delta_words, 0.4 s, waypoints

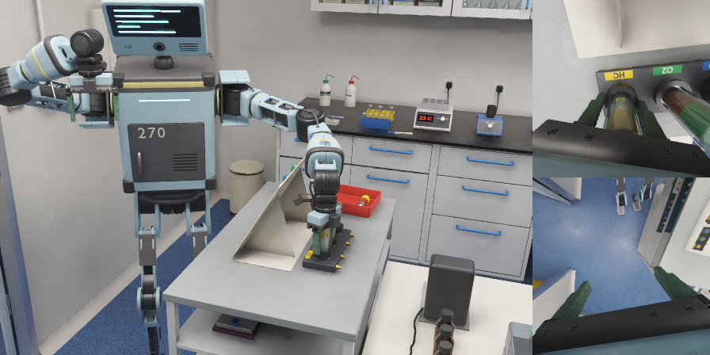R -485 408 1530, 0 100 0, 99 0 14, 110. L 179 777 1453, 0 100 0, 62 0 79, 55. Base. Camera 840, 1 36 93, 100 -1 0

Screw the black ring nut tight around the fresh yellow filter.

R right 0 L right 0 cw 2 open 11 B500500500
